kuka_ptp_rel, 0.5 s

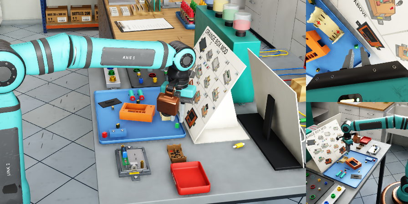R joints -20 -2 103 0 78 137, 603 200 46, 0 0 -100, 89 -45 0, 21. Camera 354 -1066 756, 11 89 -45, 99 -12 1

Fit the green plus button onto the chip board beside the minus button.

PTP_REL {A1 0.00, A2 0.19, A3 1.08, A4 0.00, A5 -1.28, A6 0.00}
